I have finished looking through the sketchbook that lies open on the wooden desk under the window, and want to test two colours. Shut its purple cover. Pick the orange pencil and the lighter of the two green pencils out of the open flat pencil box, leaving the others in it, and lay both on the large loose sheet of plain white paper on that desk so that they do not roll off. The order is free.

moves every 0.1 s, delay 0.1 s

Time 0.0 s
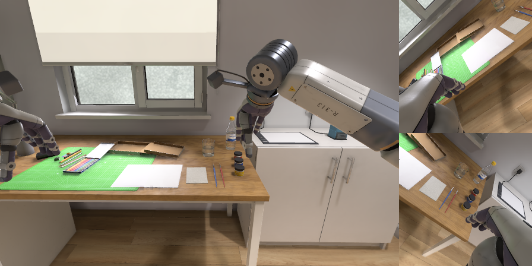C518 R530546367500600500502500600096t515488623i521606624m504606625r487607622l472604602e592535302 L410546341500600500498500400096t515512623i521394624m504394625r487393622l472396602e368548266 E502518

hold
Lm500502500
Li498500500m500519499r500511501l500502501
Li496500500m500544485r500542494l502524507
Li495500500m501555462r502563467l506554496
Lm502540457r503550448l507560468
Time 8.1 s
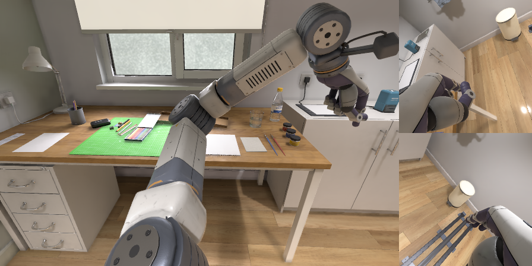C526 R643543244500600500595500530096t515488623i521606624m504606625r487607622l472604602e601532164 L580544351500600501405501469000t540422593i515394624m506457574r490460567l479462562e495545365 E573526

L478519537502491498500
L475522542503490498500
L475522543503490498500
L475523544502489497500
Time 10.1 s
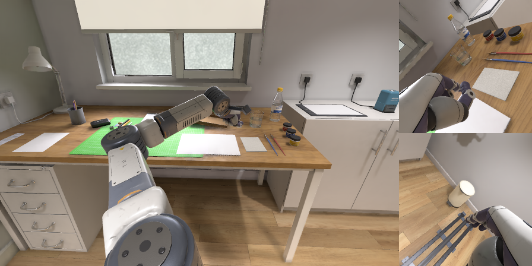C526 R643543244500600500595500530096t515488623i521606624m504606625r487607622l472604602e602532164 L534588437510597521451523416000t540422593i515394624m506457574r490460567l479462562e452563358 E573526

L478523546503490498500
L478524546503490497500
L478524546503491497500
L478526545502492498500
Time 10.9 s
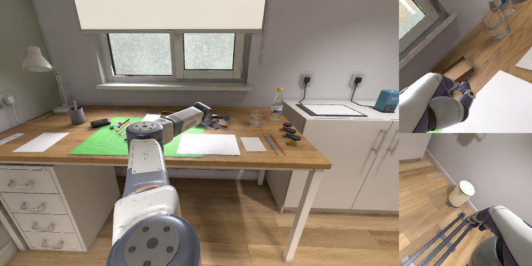C526 R643543244500600500595500530096t515488623i521606624m504606625r487607622l472604602e602532164 L518606470510596527468528410000t540422593i515394624m506457574r490460567l479462562e463562363 E573526

L487519528501499500500
L493511517
hold
hold
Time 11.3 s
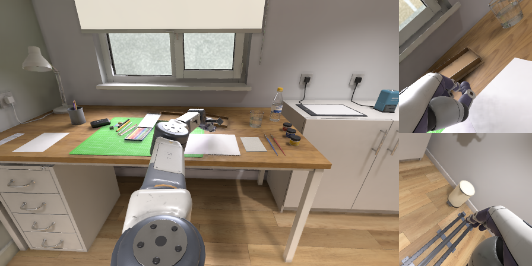C526 R643543244500600500595500530096t515488623i521606624m504606625r487607622l472604602e601532164 L513613480510596527469529409000t540422593i515394624m506457574r490460567l479462562e479564366 E573526

hold
hold
L503503500501494500500
L505506500501488500500
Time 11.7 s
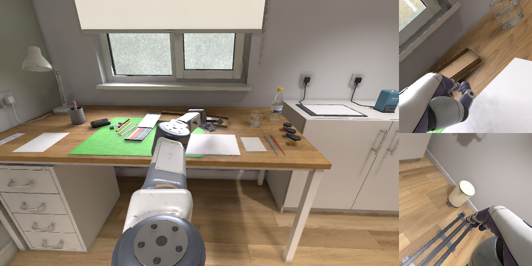C526 R643543244500600500595500530096t515488623i521606624m504606625r487607622l472604602e602532164 L513613480510596528469529409000t540422593i515394624m506457574r490460567l479462562e480564366 E573526

L508507501502484500500
L508508502501484500500
L507512502501486499500
L505516501501489499500
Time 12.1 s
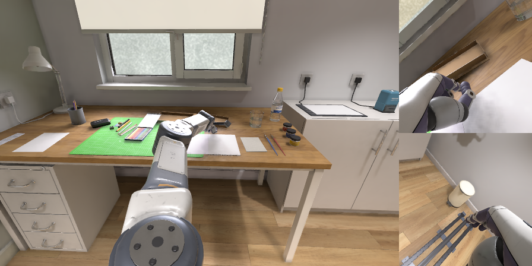C526 R643543244500600500595500530096t515488623i521606624m504606625r487607622l472604602e602532164 L516616480504595530488531406000t540422593i515394624m506457574r490460567l479462562e481563366 E573526

L502517501501494500500
L502514500
L500509500
hold
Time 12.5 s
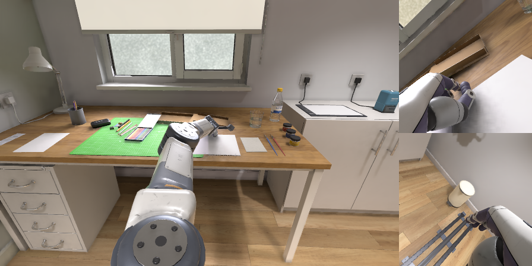C526 R643543244500600500595500530096t515488623i521606624m504606625r487607622l472604602e602532165 L517621481502594533495533406000t540422593i515392623m506457574r490460567l479462562e485565367 E573526

hold
hold
hold
L499505495
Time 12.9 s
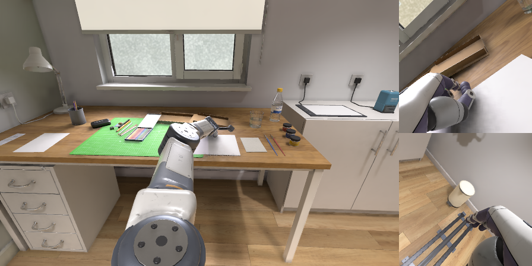C526 R643543244500600500595500530096t515488623i521606624m504606625r487607622l472604602e602532165 L517621481502594534495534406000t540422593i515392623m506457574r490460567l479462562e486566367 E573526

L499503490
L499501486
L499499484
L498498484
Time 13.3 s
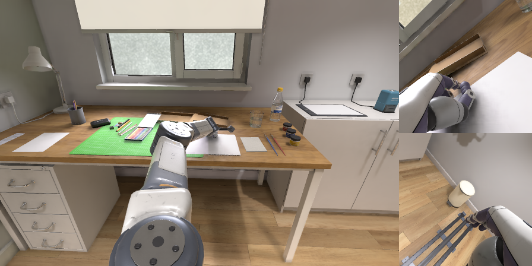C526 R643543244500600500595500530096t515488623i521606624m504606625r487607622l472604602e602532164 L516621477502594533495533406000t540422593i515389622m506457574r490460567l479462562e480564366 E573526

L496499485
L492500485
L490501483
L489500483
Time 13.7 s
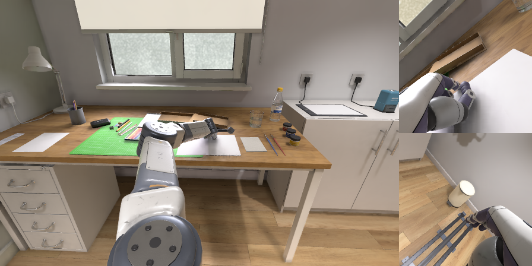C526 R643543244500600500595500530096t515488623i521606624m504606625r487607622l472604602e601532164 L514620472502595532495532406000t540422593i516391622m506457574r490460567l479462562e470563365 E573526

L490501484
Re500499500 L490501485e477504493
L490501484
L492501485
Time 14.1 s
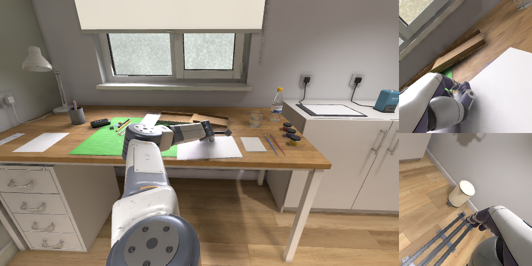C526 R643543244500600500595500530096t515488623i521606624m504606625r487607622l472604602e601532164 L510620465502595532495532406000t540422593i516391623m506457574r490460567l479462562e461563362 E573526

L493501489
L496497498
L497493504499502500500
L495486506499508500500
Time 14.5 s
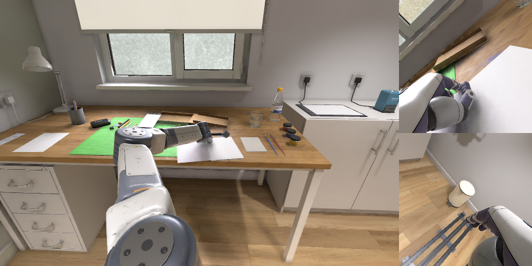C526 R643543244500600500595500530096t515488623i521606624m504606625r487607622l472604602e601532164 L508620462502595532495532405000t540422593i516393623m506457574r490460567l479462562e455564360 E573526

L491480503498515500500
L487477501498519500500
L488477501499519500500
L493485501500513500500
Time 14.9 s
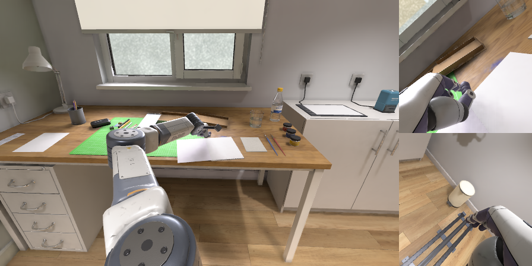C526 R643543244500600500595500530096t515488623i521606624m504606625r487607622l472604602e602532164 L505612463508596528476529407000t540422593i515394624m506457574r490460567l479462562e452564358 E573526

L497493501
hold
hold
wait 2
L492497491499507503500t500514508i499507501r500500499l500499498
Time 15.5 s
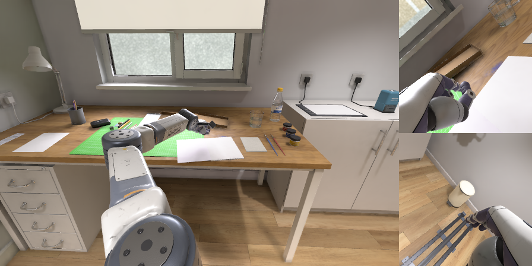C526 R643543244500600500595500530096t515488623i521606624m504606625r487607622l472604602e602532164 L504610463510596528469530410000t540422593i515394624m506457574r490460567l479462562e450565357 E573526

L485495483499514506500t486546516i499522494
L478493477499518508500t477556512i500525485
L479495476499519508500t480542505i501516485
L479498476498519508500e481509487
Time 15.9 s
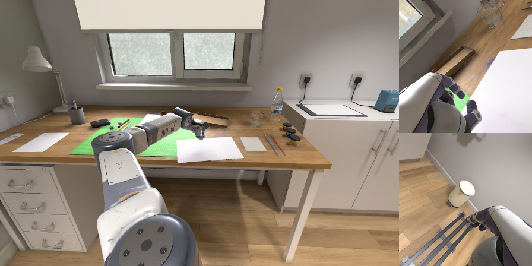C526 R643543244500600500595500530096t515488623i521606624m504606625r487607622l472604602e602532164 L499608458507596526455526415008t529460608i515417618m506457574r490460566l479461560e444566354 E573526

L479500476498519509500t499509499i501502496e483511487
L478502476498519509500t498504500e484508487
L477504475498520509500e486507489
L478504476498520508500t497501500
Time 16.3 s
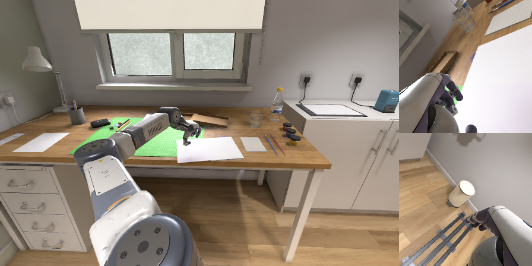C526 R643543244500600500595500530096t515488623i521606624m504606625r487607622l472604602e601532164 L490608449502597522432518429027t519482607i516423608m506457574r490460566l479461560e436569348 E573526

L479505477498519508500t499500499
L479505477498519508500
L479505476498519509500
L479504477498519508500
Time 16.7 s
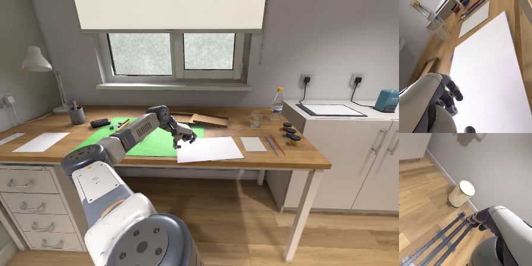C526 R643543244500600500595500530096t515488623i521606624m504606625r487607622l472604602e601532164 L481610438497598520413507451027t516482606i516423607m506457574r490460566l479461560e431571343 E573526

L480505477498519508500
L481505478498518508500
L483504480499516508500
L489502487499511505500
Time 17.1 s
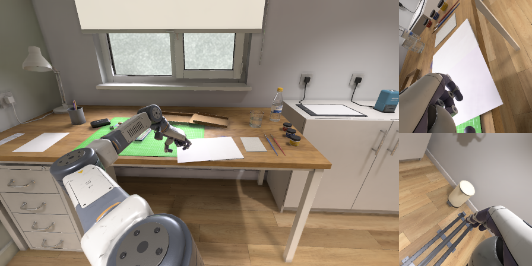C526 R643543244500600500595500530096t515488623i521606624m504606625r487607622l472604602e602532164 L474611430492598520404498471027t516482606i516423607m506457574r490460566l479461560e428571341 E573526

hold
L499501499
hold
hold
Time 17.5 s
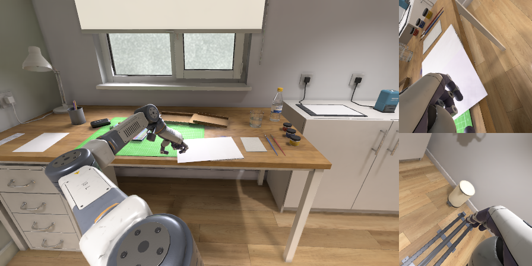C526 R643543244500600500595500530096t515488623i521606624m504606625r487607622l472604602e601532164 L471612427489597520402493481027t516482606i516423607m506457574r490460566l479461560e427571340 E573526

L502498498500499493500t499507508i499494509
L503496496501498485500t498509511
L504494495501497479500t499508509
L504494494501498479500i500497503
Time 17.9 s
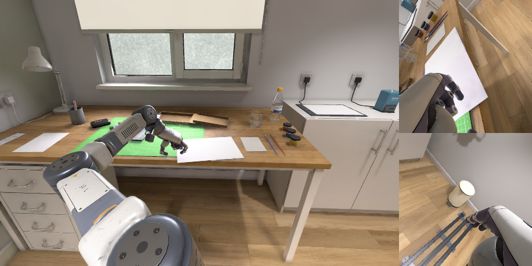C526 R643543244500600500595500530096t515488623i521606624m504606625r487607622l472604602e601532164 L472611426497598520402501480036t516488613i515418615m506457574r490460566l479461560e426573338 E573526

L505495494501498479500t500501501
L504496494501498479500i500498501
L504495494500498479500
L504495494500498479500
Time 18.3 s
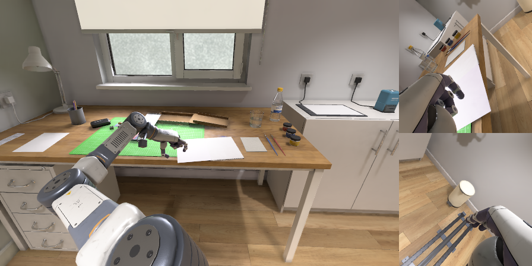C526 R643543244500600500595500530096t515488623i521606624m504606625r487607622l472604602e601532164 L475609424524595522407529477041t515491617i515415618m506457574r490460566l479461560e424583333 E573526

L505497494501498479500
L505500494501498479500
L504507496501499480500
L503514498500499481500
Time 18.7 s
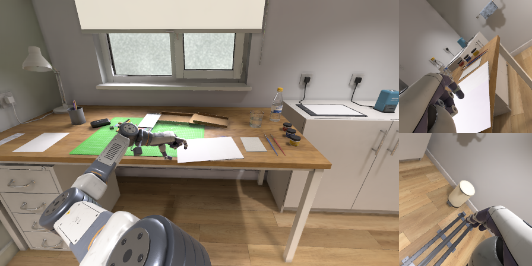C526 R643543244500600500595500530096t515488623i521606624m504606625r487607622l472604602e601532164 L477607422548584524419554475041t515491617i515415618m506457574r490460566l479461560e425594328 E573526

L505519500500500485500
L508518501501500489500
L514512502
L519504502500500498500
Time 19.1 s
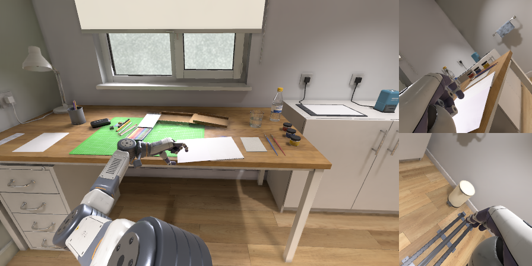C526 R643543244500600500595500530096t515488623i521606624m504606625r487607622l472604602e602532164 L480613421565572525432570475041t515491617i515415618m506457574r490460566l479461560e431604327 E573526

L517494502
L509486502500500501500
L504478504502500505500
L505473506504499510500
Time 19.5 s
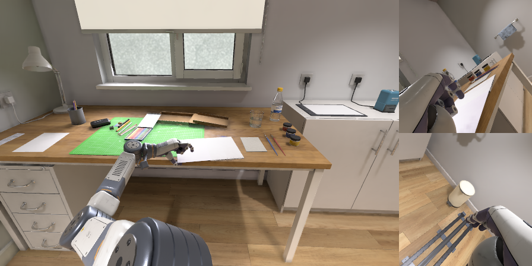C526 R643543244500600500595500530096t515488623i521606624m504606625r487607622l472604602e601532164 L486612422566571525434571475041t515492617i515415618m506457574r490460566l479461560e432605328 E573526

L509470509506499515500
L512471510506498518500
L515472510507497520500
L518473508507496520500
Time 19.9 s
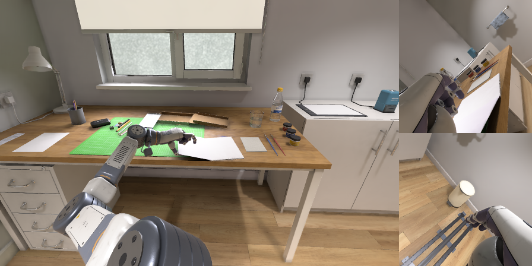C526 R643543244500600500595500530096t515488623i521606624m504606625r487607622l472604602e601532164 L488602425553579530422559479041t515492617i515415618m506457574r490460566l479461560e429596331 E573526

L521474506506496519500
L525475504504495519500
L529477504502494519500
L532480504500493519500
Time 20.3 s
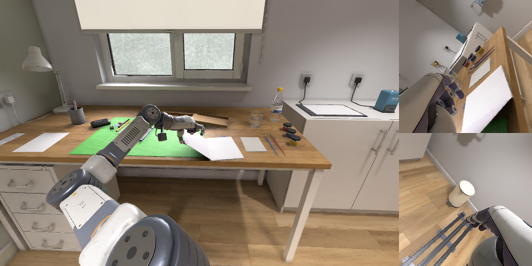C526 R643543244500600500595500530096t515488623i521606624m504606625r487607622l472604602e602532164 L495592428528588539411539478041t515492617i515415618m506457574r490460566l479461560e427581337 E573526

L534483504498493519500
L535487504497493519500
L535491504497492519500
L534496504497492519500
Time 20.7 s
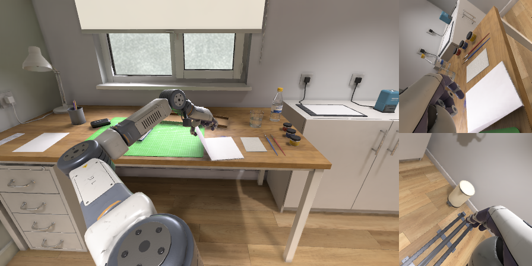C526 R643543244500600500595500530096t515488623i521606624m504606625r487607622l472604602e602532164 L507585430502592538406515469041t515492617i515415618m506457574r490460566l479461560e433566346 E573526

L532499504497491519500
L531502505497491519500
L531504505497491519500
L530507504496491519500
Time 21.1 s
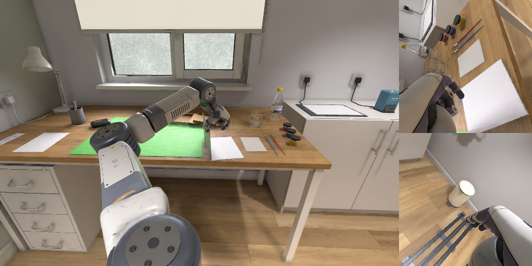C526 R643543244500600500595500530096t515488623i521606624m504606625r487607622l472604602e602532164 L518584432474591533410490458041t515492617i515415618m506457574r490460566l479461560e449560357 E573526

L529510504496491519500
L527512504496491518500
L524513504497492516500
L522514503498493515500
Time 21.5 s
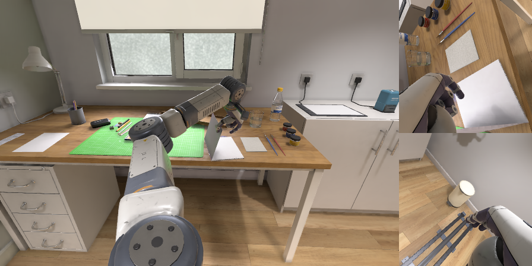C526 R643543244500600500595500530096t515488623i521606624m504606625r487607622l472604602e601532164 L528587433449583523421466449041t515492617i515415618m506457574r490460566l479461560e470560365 E573526

L519515503498493514500
L517517503498493512500
L514519502499495510500
L512521501501496507500
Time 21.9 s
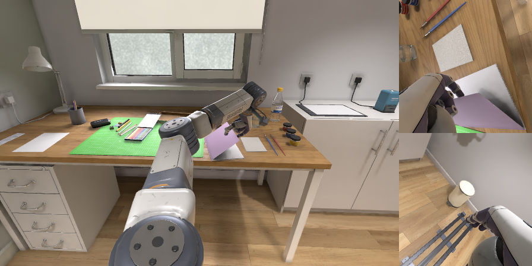C526 R643543244500600500595500530096t515488623i521606624m504606625r487607622l472604602e601532164 L535593434433573514434450444041t515492617i515415618m506457574r490460566l479461560e488561367 E573526

L510524501502498504500
L509526500503499501500e504504500
L507526495
L506523490
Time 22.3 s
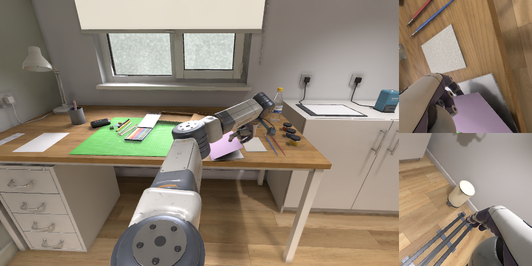C526 R643543244500600500595500530096t515488623i521606624m504606625r487607622l472604602e601532164 L539602434427568513440447440041t515492617i515415618m506457574r490460566l479461560e495563366 E573526

L507518490
L509512493
L512506497500500500500
L514501499
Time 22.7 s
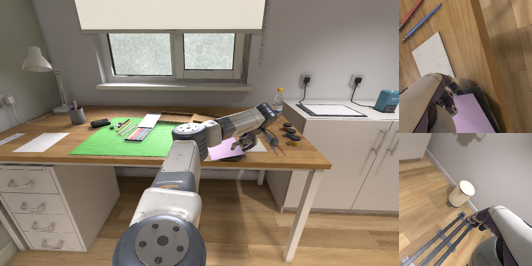C526 R643543244500600500595500530096t515488623i521606624m504606625r487607622l472604602e602532164 L543610431428568514440448440041t515492617i515415618m506457574r490460566l479461560e495565366 E573526

L514494500
L511487500
L506478499
L503474499
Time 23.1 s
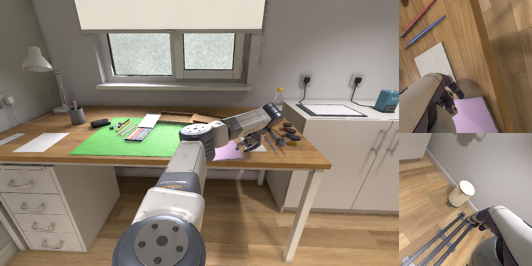C526 R643543244500600500595500530096t515488623i521606624m504606625r487607622l472604602e601532164 L547608431428568514440448440041t515492617i515415618m506457574r490460566l479461560e499564366 E573526

L501480499
hold
hold
L500501500
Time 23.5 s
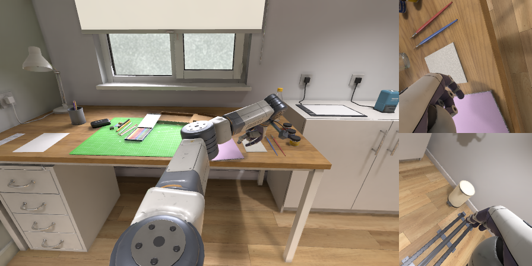C526 R643543244500600500595500530096t515488623i521606624m504606625r487607622l472604602e602532164 L548600430428568514440448440041t515492617i515415618m506457574r490460566l479461560e501563366 E573526

hold
B498501500
B492503500
B483506500
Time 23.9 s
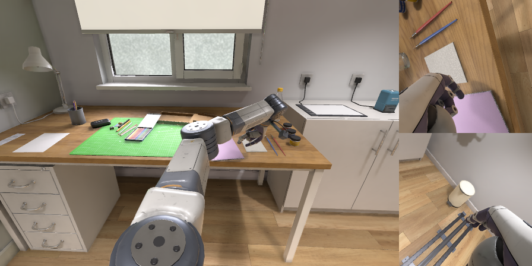C526 R643543244500600500595500530096t515488623i521606624m504606625r487607622l472604602e601532164 L548600430428567514440448440041t515492617i515415618m506457574r490460566l479461560e501563366 E573526

B473509500
B463513500
B455516500
B448519500
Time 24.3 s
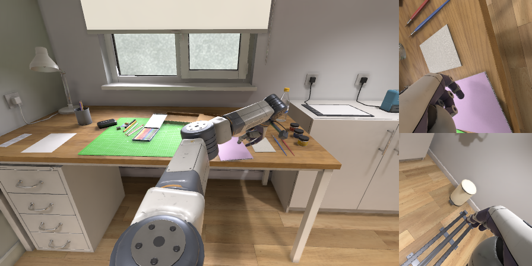C526 R643543244500600500595500530096t515488623i521606624m504606625r487607622l472604602e601532164 L548601430427567514440448440041t515492617i515415618m506457574r490460566l479461560e500563366 E573526

B443520499
B438522499
B435523499
B432524500
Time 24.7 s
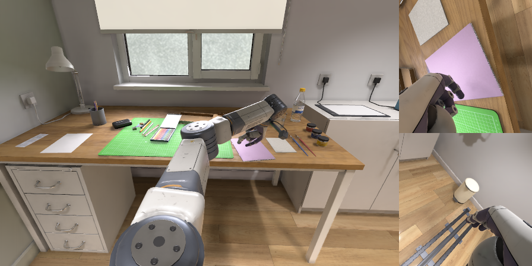C526 R643543244500600500595500530096t515488623i521606624m504606625r487607622l472604602e605532164 L548600430428568514440448440041t515492617i515415618m506457574r490460566l479461560e504563366 E573526

B431524500
B433524500
B434523499
B438522499
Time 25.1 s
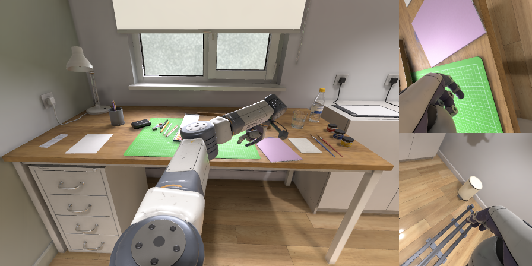C526 R643543244500600500595500530096t515488623i521606624m504606625r487607622l472604602e605532164 L548600430428568514440448440041t515492617i515415618m506457574r490460566l479461560e504563366 E573526

B442521500
B448518500
B455515500
B464513499
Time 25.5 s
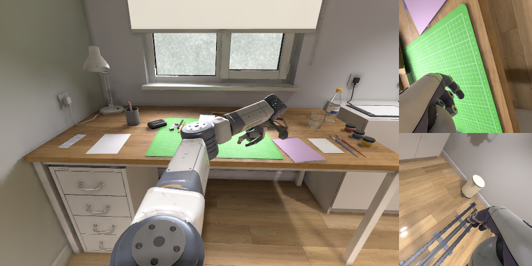C526 R643543243500600500595500530096t515488623i521606624m504606625r487607622l472604602e605532164 L548601430428568514440448440041t515492617i515415618m506457574r490460566l479461560e504563366 E573526

B472510500
B481507500
B491504500
hold
